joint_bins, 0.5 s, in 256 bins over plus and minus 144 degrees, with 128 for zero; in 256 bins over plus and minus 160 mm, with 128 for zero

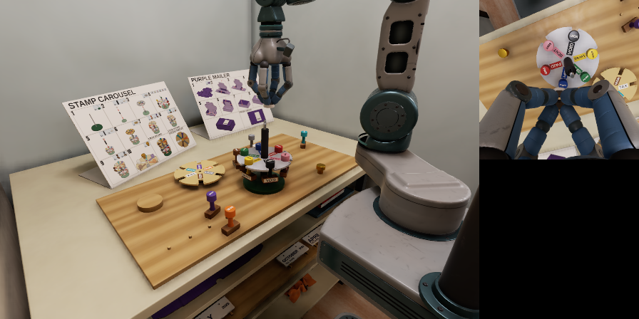R joints 34 -58 -5 103 5 82 -10, 480 19 276, 1 -1 -100, 88 48 0, 11, tips 0 -15 155, 16 0 155, 0 15 155, -14 0 155. Torso joints 586. Base. Camera -85 543 452, 73 -53 -43, -60 -80 -2

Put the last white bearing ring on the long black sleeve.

127 126 127 134 128 123 132 0 128 128 128 128 128 128 128 128 128 128 128 128 128 128 128 128
